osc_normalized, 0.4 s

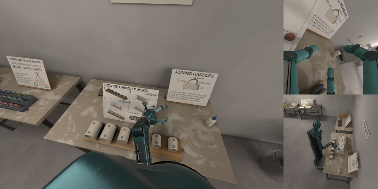R 458 187 186, 93 -29 -24, -16 -87 46, 74, tips 0 -45 153, 39 23 152, -39 23 152. Base. Head 42 48. Camera 89 53 766, 50 45 -74, 67 -74 0

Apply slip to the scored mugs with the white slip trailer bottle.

[0.441, -0.492, -0.015, 0.101, -0.076, -0.016, -0.01, 0.000, 0.000, 0.000, 0.000, 0.000, 0.000, 0.000, 0.000, 0.000, 0.000, 0.000, 0.000, 0.000, 0.000]
